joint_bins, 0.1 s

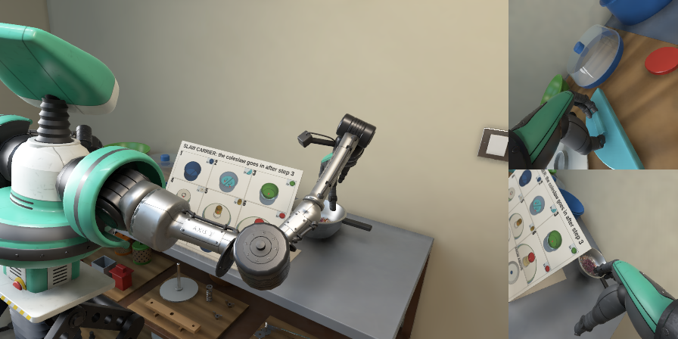R joints 32 77 11 90 97 -93 -31, 453 -480 226, 1 0 -100, 82 58 0, 96, tips 15 -12 123, 21 106 124, 4 106 125, -12 107 122, -28 104 102. L joints 127 93 -127 128 50 -63 42, 452 378 46, -1 21 -98, -100 -1 0, 42, tips 15 -17 124, 24 -76 125, 6 -73 125, -10 -40 64, -21 -39 58. Torso joints 230. Base. Camera -396 -793 617, 79 50 -35, 55 -84 5

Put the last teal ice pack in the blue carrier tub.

128 128 128 128 128 128 128 255 128 128 128 128 128 128 128 128 128 128 128 128 128 128 128 128 128 128 128 128 128 128 65 128 128 128 128 130 128 128 128 128 128 128 127 128 128 128 128 128 128 128
